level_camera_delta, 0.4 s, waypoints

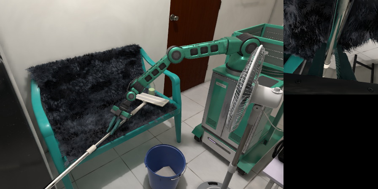R -206 875 921, -48 70 -53, 83 17 -54, 21. Camera 1331, 0 53 85, 100 0 0

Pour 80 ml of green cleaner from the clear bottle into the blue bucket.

R489501510501503499495
